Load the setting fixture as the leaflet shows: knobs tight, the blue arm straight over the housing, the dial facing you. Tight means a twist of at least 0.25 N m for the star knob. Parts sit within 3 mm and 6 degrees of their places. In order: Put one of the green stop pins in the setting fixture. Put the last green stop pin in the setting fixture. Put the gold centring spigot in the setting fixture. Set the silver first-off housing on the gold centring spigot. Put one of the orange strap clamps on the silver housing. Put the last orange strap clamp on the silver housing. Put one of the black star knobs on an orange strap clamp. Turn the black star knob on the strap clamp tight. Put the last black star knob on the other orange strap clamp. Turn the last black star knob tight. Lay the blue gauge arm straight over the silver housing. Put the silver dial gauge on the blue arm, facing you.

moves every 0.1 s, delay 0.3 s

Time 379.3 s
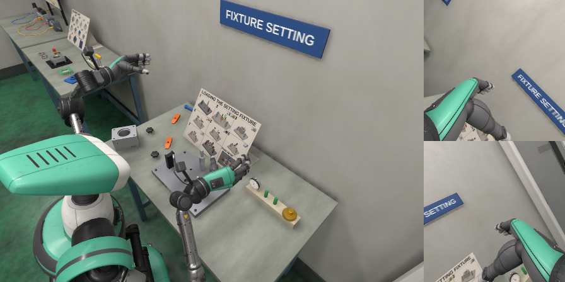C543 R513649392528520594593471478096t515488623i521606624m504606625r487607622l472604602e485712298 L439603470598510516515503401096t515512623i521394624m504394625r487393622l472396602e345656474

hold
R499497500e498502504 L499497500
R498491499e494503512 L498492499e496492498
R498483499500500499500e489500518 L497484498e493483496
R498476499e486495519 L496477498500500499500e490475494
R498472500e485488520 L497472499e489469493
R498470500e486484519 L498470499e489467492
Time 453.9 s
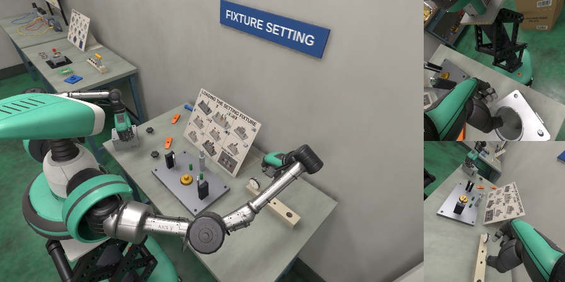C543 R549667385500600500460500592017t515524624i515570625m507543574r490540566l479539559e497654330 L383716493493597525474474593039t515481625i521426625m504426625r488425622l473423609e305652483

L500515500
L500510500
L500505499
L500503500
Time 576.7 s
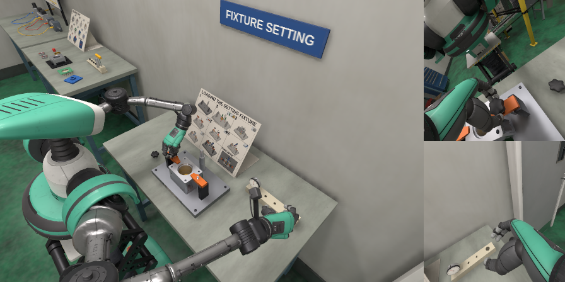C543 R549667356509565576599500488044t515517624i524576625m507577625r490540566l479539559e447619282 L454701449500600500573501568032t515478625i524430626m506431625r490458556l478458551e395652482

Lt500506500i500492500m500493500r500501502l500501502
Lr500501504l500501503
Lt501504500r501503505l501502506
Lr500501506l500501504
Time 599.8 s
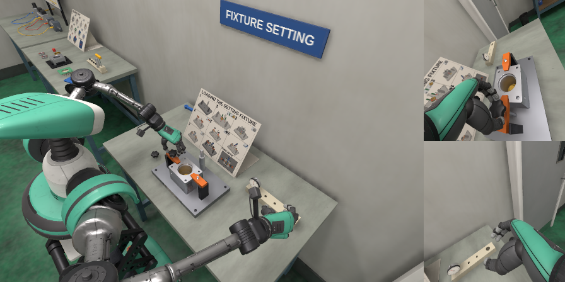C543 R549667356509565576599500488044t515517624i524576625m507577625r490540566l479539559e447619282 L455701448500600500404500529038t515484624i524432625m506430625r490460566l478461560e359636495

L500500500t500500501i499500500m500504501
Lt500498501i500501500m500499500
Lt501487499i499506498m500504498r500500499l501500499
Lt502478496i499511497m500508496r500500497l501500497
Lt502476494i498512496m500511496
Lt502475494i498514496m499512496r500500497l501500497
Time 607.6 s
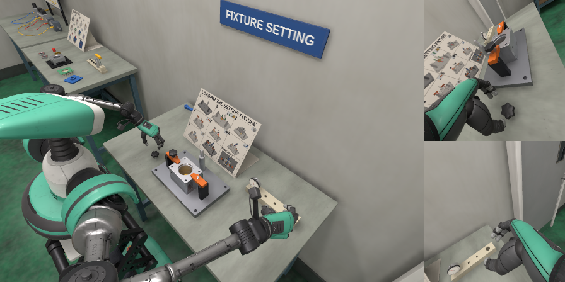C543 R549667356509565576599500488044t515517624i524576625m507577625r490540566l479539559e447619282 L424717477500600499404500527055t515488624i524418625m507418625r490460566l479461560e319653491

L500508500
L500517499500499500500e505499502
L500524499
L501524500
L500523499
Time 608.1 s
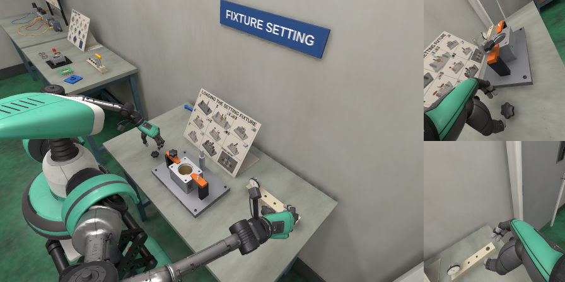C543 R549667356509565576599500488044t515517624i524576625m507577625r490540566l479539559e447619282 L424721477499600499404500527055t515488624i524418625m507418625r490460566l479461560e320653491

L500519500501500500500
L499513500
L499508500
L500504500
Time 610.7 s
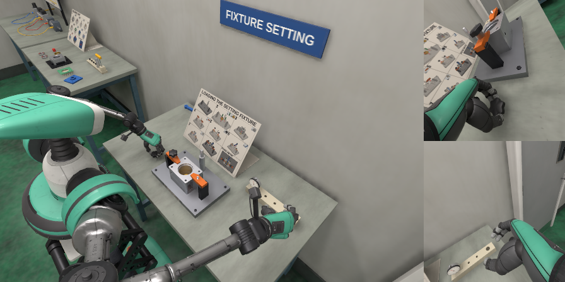C543 R549667356509565576599500488044t515517624i524576625m507577625r490540566l479539559e447619282 L424732477500600500404499527031t515477624i524432626m506431625r490460561l479460555e322655493

L500482499
L502468499
L504456497r500499499l500499498
L507450494500499500500
L510448489499496501500
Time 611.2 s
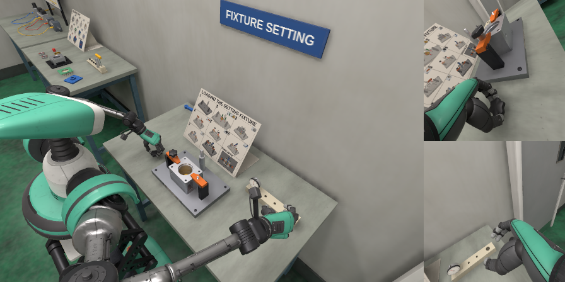C543 R549667356509565576599500488044t515517624i524576625m507577625r490540566l479539559e447619282 L424729477499600500404499527031t515478624i524432626m507431625r490459558l479459553e322654492

L515451485499493501500r499499499
L520454480500491500500e520482507
L525460476500489500500e528478509
L529466471500488500500
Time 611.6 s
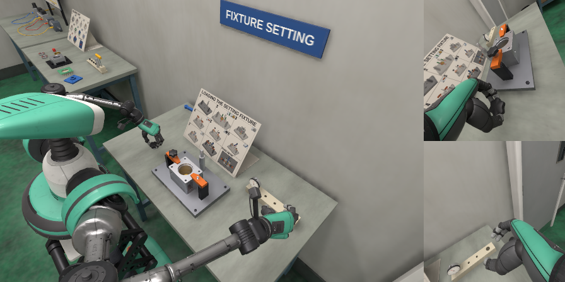C543 R549667356509565576599500488044t515517624i524576625m507577625r490540566l479539559e447619282 L426711474500600500403500525031t515478624i524432626m507432625r490459557l478458551e321651492

L533473467500487500500
L536479464500487500500
L538486463499486500500
L538491462499485500500e562477495
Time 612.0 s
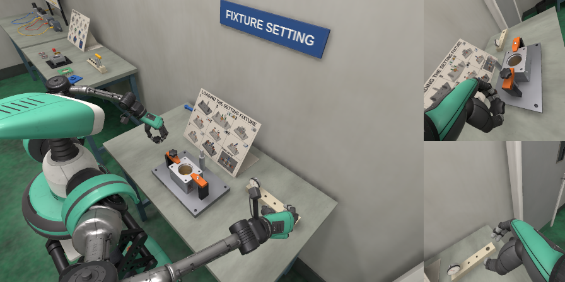C543 R549667356509565576599500488044t515517624i524576625m507577625r490540566l479539559e447619282 L436695465499600500401499510031t515478624i524432626m507432625r490458556l478458551e331643495

L538495461500485499500
L538498461500485499500
L539500461500486499500
L539500462500486499500e560488473
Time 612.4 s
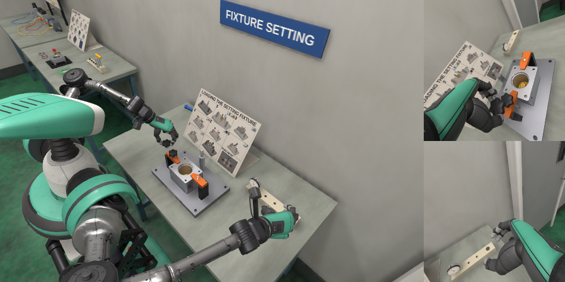C543 R549667356509565576599500488044t515517624i524576625m507577625r490540566l479539559e447619282 L452688449498600500401498489031t515478624i524432626m507432625r490458556l478458551e361632494

L538500462500487500500e557490468
L538501462500488500500e553493464
L536505463499489499500e549499462
L532511467500491499500t503482496r500499500
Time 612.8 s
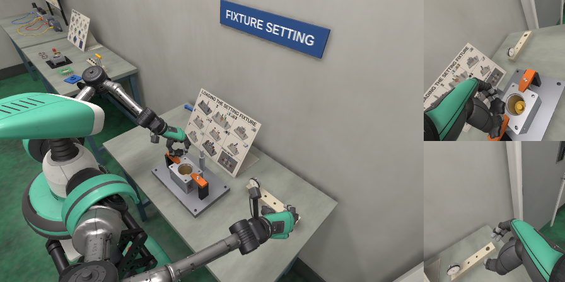C543 R549667356509565576599500488044t515517624i524576625m507577625r490540566l479539559e447619282 L466688435499600500404499472031t515478624i524432626m507432625r490458556l478458551e380629487

L525515475500494499500
L515520485500497499500
L507518494
hold
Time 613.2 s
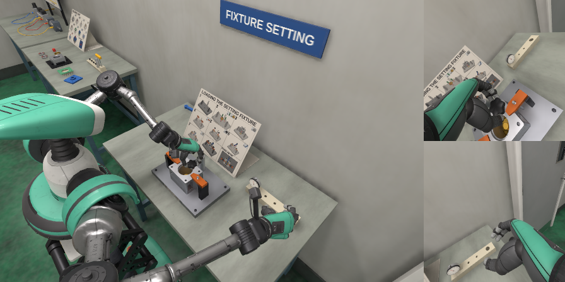C543 R549667356509565576599500488044t515517624i524576625m507577625r490540566l479539559e447619282 L481691419499600500410499456031t516478624i524432626m507432625r490457556l478458551e402629470

hold
hold
hold
L500500500
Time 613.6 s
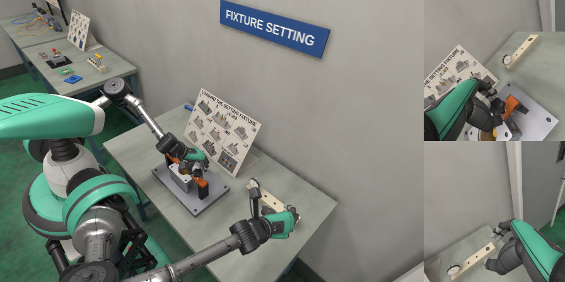C543 R549667356509565576599500488044t515517624i524576625m507577625r490540566l479539559e447619282 L484697416499600500411499455031t516478624i524432626m507432625r490457556l478458551e405632468

L499501501
L499503502501499500500
L499504502
L500505501
L500506500
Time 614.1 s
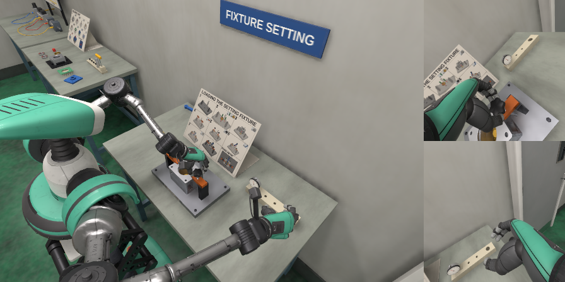C543 R549667356509565576599500488044t515517624i524576625m507577625r490540566l479539559e447619282 L484697416500600499411499455031t516478624i524432626m507432625r490457556l478458551e405632468

L500506500
L499506500
L499506500
hold
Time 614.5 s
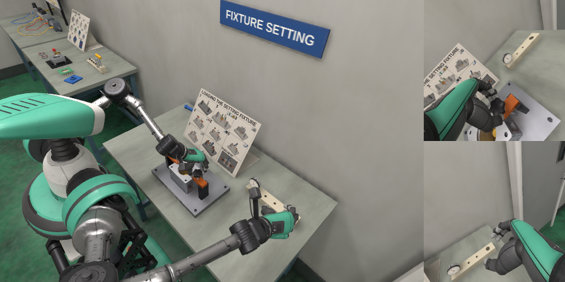C543 R549667356509565576599500488044t515517624i524576625m507577625r490540566l479539559e447619282 L484699417500600500411500454031t516478624i524432626m507432625r490457556l478458551e405632468

L500499500
hold
hold
Lt501482496m499507498
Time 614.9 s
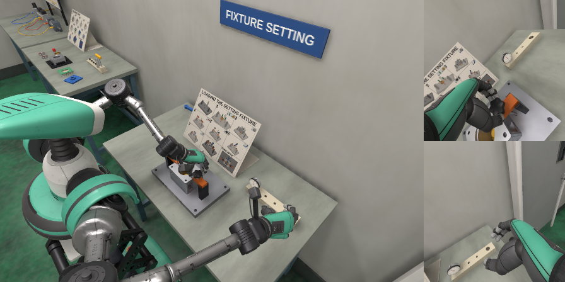C543 R548667356509565576599500488044t515517624i524576625m507577625r490540566l479539559e447619282 L484700417500600500411500454031t516477624i524432626m507432625r490457556l478458551e405633468

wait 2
L500500500500525500500
L499500500500548500500e477509529
L499500501500556500500e475509529
L499500501500551500500e483509519
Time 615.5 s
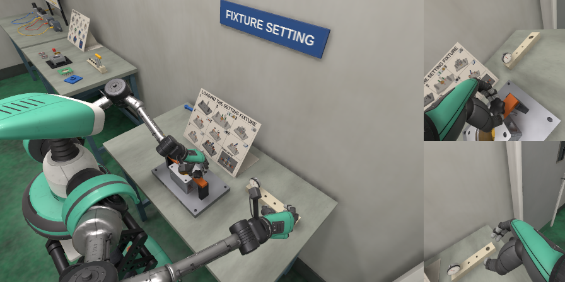C543 R549667356509565576599500488044t515517624i524576625m507577625r490540566l479539559e447619282 L484700417500600500411500454031t516477624i524432626m506432625r490457556l478458551e405633468

L500500500500547500500
L500500500499546500500
L500500501499546500500
L500500501499547500500e509544497
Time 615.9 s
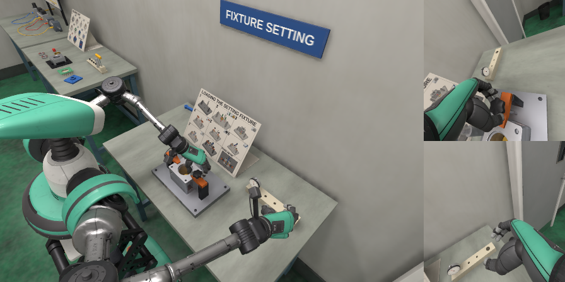C543 R549667356509565576599500488044t515517624i524576625m507577625r490540566l479539559e447619282 L484700417499600501402499519031t517477624i524431626m506431625r490457556l478458551e398636477

L500501501500550500500t499483496i498511497
L500501501500553500500
L500501501500557500500
L500501501500560501500e538501451
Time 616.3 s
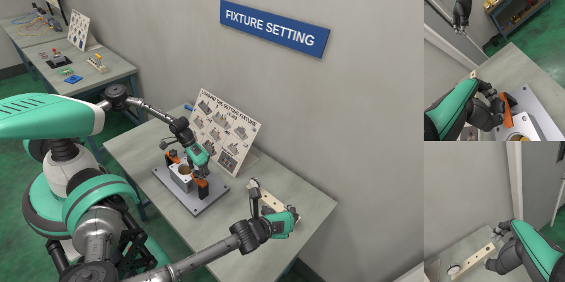C543 R549667356509565576599500488044t515517624i524576625m507577625r490540566l479539559e447619282 L484700417500600500438499579031t517477624i524431626m506431625r490457556l478458551e400653478

L499501501501557501500e538488445
L500501501501553500500e535483437
L500501501501540500500t499492498i499506499m500504499
L500500501501521501500t501500500i500501500m500501500
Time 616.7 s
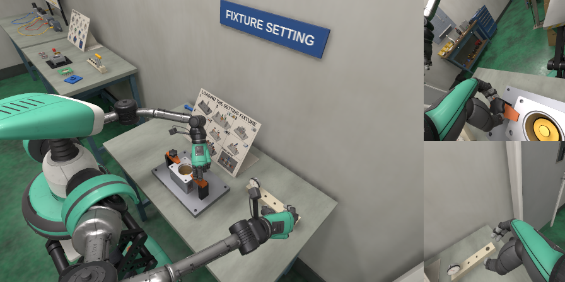C543 R548667356509565576599500488044t515517624i524576625m507577625r490540566l479539559e447619282 L484700416500600500502500600031t516477624i524431626m506431625r490457556l478458551e409657467

Lt500501500i500499500m500499500
Lt500501500i500498500m500498500
Lt500502500i500498500m500498500
Lt500503500i500498500m500497500
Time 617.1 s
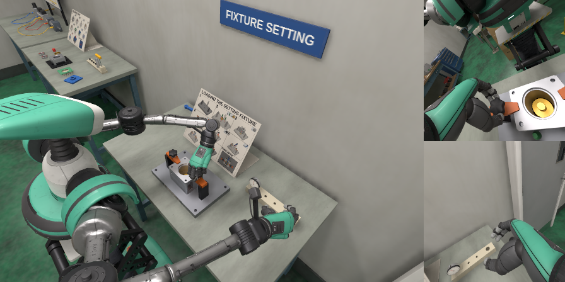C543 R549667356509565576599500488044t515517624i524576625m507577625r490540566l479539559e447619282 L484700416500600499554501584033t517478625i524430626m506431625r490457556l478458551e420653446

L499500500t499507500i500492500m500492500r500501502l500501503
Li500493500m501492500r500502506
Li500496500m501495500r500501505l501502506
Lt499501500m500499500l500501504
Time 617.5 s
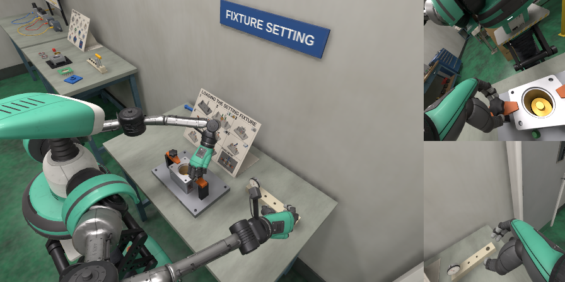C543 R549667356509565576599500488044t515517624i524576625m507577625r490540566l479539559e447619282 L484700417499600500554500584039t516481625i524427626m506427626r490457556l478458551e420652446

L500500500500491499500m500501500r500500502l500500503
L500500499500472499500r500500502l500500502e483502544
L499500500500456500500r500500502
L498500501499447500500r500500502
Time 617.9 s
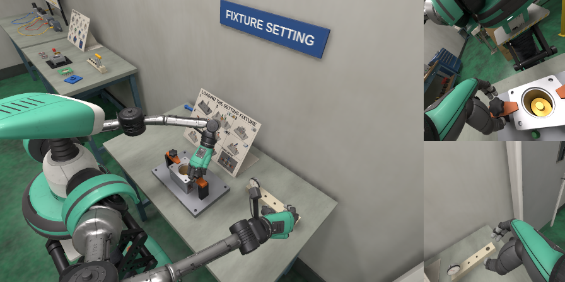C543 R549667356509565576599500488044t515517624i524576625m507577625r490540566l479539559e447619282 L484700417499600500554500584050t515486625i524421626m506420626r490459562l478460556e420653446

L499499501499444499500l501500501e463494553
L499499500499443499500
L500498499499444499500r500501501e469472531
L500498498498449499500l500501501e476461518
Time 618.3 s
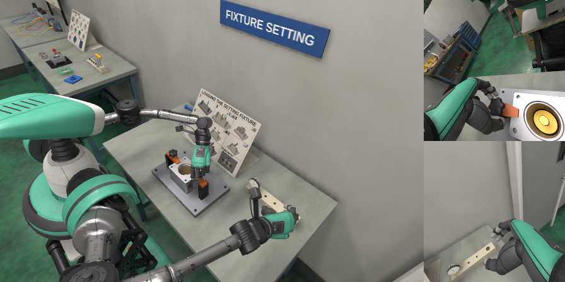C543 R549667356509565576599500488044t515517624i524576625m507577625r490540566l479539559e447620282 L484700417499600501506499600049t515485625i524421626m506421626r490459564l478460558e411654465

L500498498498453499500r500501501
L499499499499457499500e490447493
L499499499500459499500
L499499499500459499500e501465483
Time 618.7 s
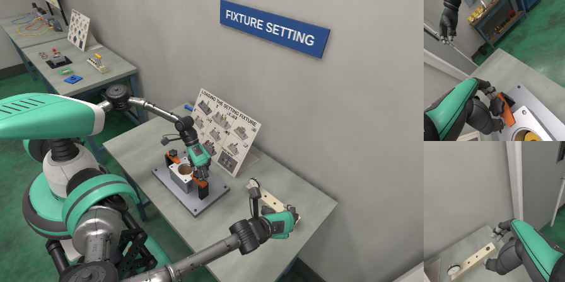C543 R549667356509565576599500488044t515517624i524576625m507577625r490540566l479539559e447620282 L484700417499600501436498577049t515485625i524421626m506421626r490460565l479461559e399643478

L499500499500455500500e508492488
L500500499499450500500e515504487
L501499500499445500500
L501499500500443499500e527502469
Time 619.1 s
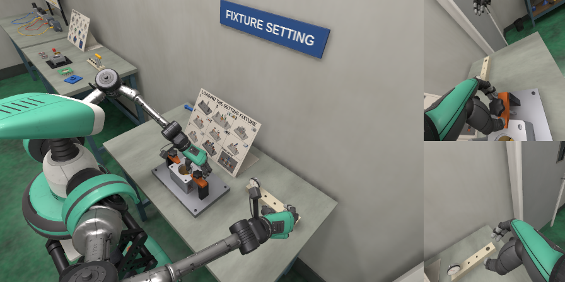C543 R549667356509565576599500488044t515517624i524576625m507577625r490540566l479539559e447620282 L484700416500600500402499522049t515485625i524421626m506421626r490460566l478461560e397625473

L501500499501443500500e532523471
L500500499501443500500t500499500i500502500m500502500e533546475
L499501500500458501500t500495500i500506500m500506500e526546481
L498502501500479501500i500506500
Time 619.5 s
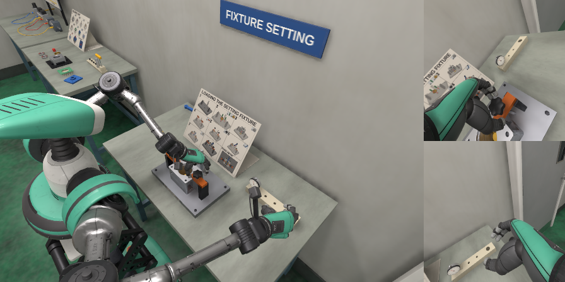C543 R549667356509565576599500488044t515517624i524576625m507577625r490540566l479539559e447619282 L484700417500600499409500459049t515485625i524421626m506421626r490460566l478461560e404626466

Lt500495500i500507500m500506500e504511497
Lt500495500i500507500m500506500
L499500499t500496500i500507500m500506500
Lt500495500i500502500m500501500
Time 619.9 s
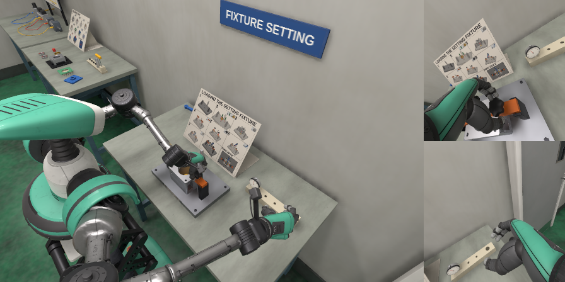C543 R549667356509565576599500488044t515517624i524576625m507577625r490540566l479539559e447620282 L484700416500600500445500416041t515482625i524426626m506426626r490460566l478461560e413640459

Lt500495499i499505499m500503499
Lt501489497i499508497m500506497r500500497l501499498
Lt502483495i498512496m500510496
Lm500509497r500500497l501500497
Lt501484496r500500497l501500497
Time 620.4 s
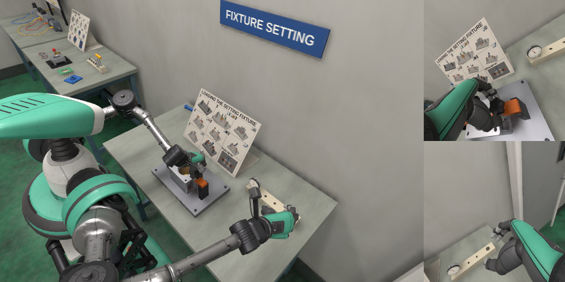C543 R549667356509565576599500488044t515517624i524576625m507577625r490540566l479539559e447619282 L484700417500600500446500416032t515478624i524431626m506430626r490460565l479461559e413641459

Li499511498r500500497
Lr500500497l500500498
Lr500500497l500500498
hold
L499500499500506500500r500499498l500499498e498504505
